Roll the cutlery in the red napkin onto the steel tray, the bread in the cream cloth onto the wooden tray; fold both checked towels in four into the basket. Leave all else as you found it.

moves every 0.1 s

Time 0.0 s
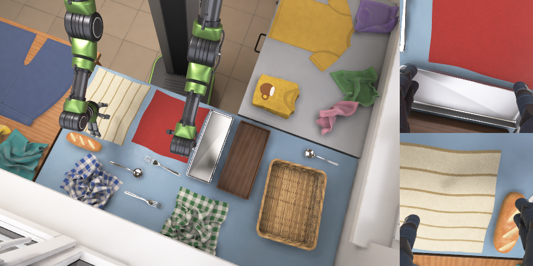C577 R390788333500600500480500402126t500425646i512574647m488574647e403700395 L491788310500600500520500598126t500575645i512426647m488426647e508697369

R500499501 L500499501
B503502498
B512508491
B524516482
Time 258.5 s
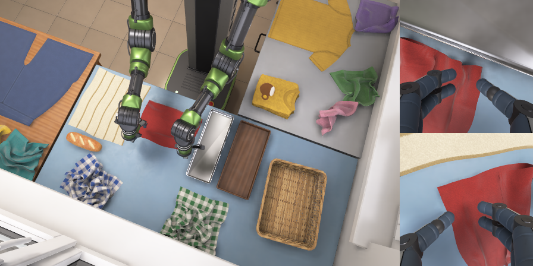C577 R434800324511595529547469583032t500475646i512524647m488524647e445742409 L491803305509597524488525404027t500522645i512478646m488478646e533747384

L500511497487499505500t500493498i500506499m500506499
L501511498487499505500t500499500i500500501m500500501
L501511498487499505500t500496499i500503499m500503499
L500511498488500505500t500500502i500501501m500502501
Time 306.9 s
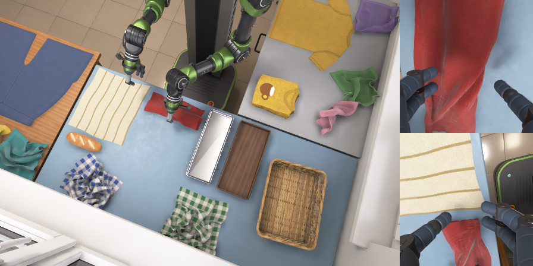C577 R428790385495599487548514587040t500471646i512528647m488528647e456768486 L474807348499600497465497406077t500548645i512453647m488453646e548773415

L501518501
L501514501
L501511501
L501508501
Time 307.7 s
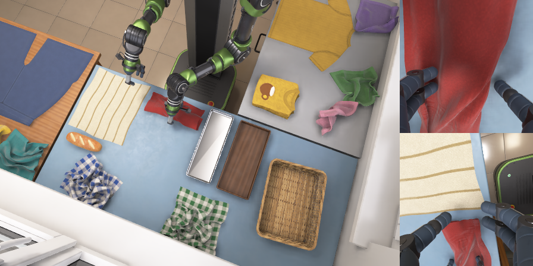C577 R428790385495599487548514587040t500471646i512528647m488528647e456768486 L474814348499600501464500407077t500548645i512453647m488453646e549773415

Lt500494500i500504500m500505500
Lt500498500i500502500m500502500
L501499501t500493500i500505500m500505500
Lt500499500i500503500m500502500
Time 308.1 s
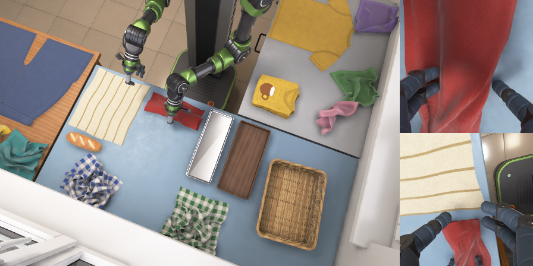C577 R428790385495599487548514587040t500471646i512528647m488528647e456768486 L474814348499600501464500407071t500544646i512456647m488456646e549773415

L501499502t500496500m500503500
Lt500488498i500509499m500510499
Lt500496500i500503500m500503500
L501500501t500501500m500501500
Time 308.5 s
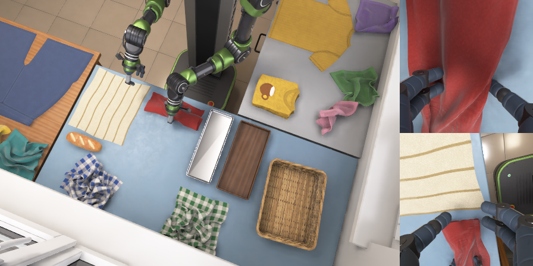C577 R428790385495599487548514587040t500471646i512528647m488528647e456768486 L474814348499600501464500407056t500535645i512462646m488463646e549773415

L501500501t500499500i500501500m500501500
Lt500493500i500505500m500505500
Lt500486498i500510499m500510499
L501499502t500480496i500515498m500515498
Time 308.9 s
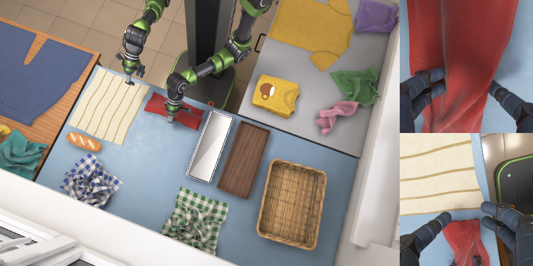C577 R428790385495599487548514587040t500471646i512528647m488528647e456768486 L474814348499600501464500407049t500531645i512465646m488466646e549773415

Lt500479494i500517497m500517497
Lt500488497i500511498m500512498
Lt500496500i500506500m500506500
L501500501t500501502i500502501m500501501
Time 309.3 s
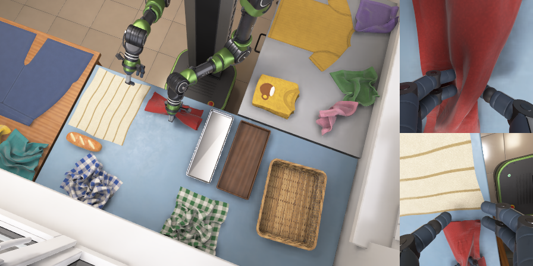C577 R428790385495599487548514587040t500471646i512528647m488528647e456768486 L474814349499600501464500407018t500515641i512478644m488481644e549773415

L501500501t500507503i500497501m500495502
Lt500514503i500492501m500490502
L501500501t500515503i500491501m500489502
Li500493501
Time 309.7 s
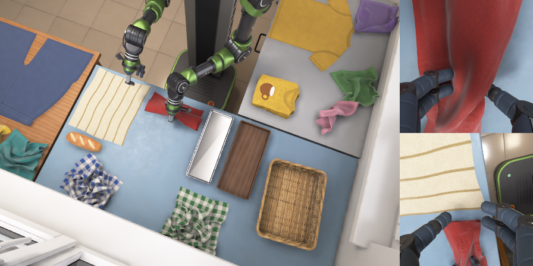C577 R428790385495599487548514587040t500471646i512528647m488528647e456768486 L474814349499600501464500407036t500526645i512473646m488473646e549773415

hold
hold
hold
Lt500496499i500503500m500503499
Lt500487497i500509498m500510498
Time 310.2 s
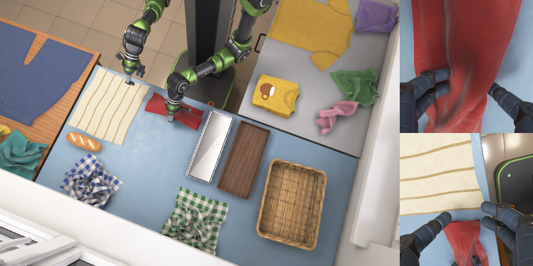C577 R428790385495599487548514587040t500471646i512528647m488528647e456768486 L474814349499600501464500407042t500530645i512471646m488471646e549773415

Lt500480494i500515497m500516496
L501499502t500481494i500515496m500515496
Lt500487496i500512497m500512497
Lt500496500i500506499m500505500
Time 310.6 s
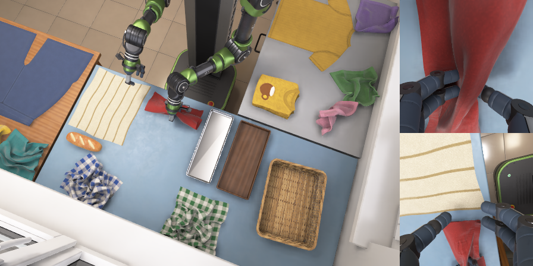C577 R428790385495599487548514587040t500471646i512528647m488528647e456768486 L474814349499600501464500407009t500511640i512484643m488486643e549773415

Lt500501502i500502501m500500502
Lt500503503
Lt500506503i500497502m500495502
Lt500509503i500493502m500493502
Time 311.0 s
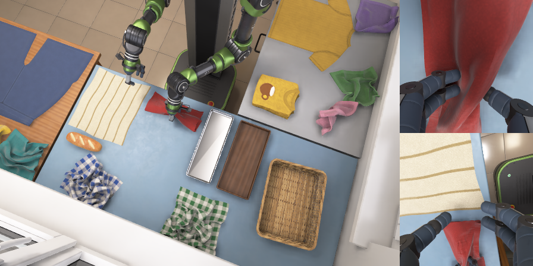C577 R428790385495599487548514587040t500471646i512528647m488528647e456768486 L474814349499600501464500407015t500516644i512483645m488484645e550773415

Lt500510502i500493502m500492502
Li500494501
hold
Lt500496500i500503500m500503500
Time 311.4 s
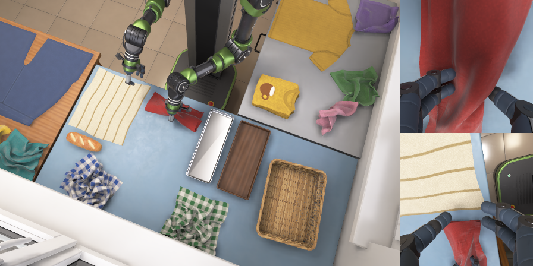C577 R428790385495599487548514587040t500471646i512528647m488528647e456768486 L474814349499600501464500407030t500524645i512477647m488477647e550773416

L501500502t500489497i500508498m500508498
Lt500482494i500514496m500514496
Lt500498500i500502500m500502500
Lt500496499i500504499m500504499
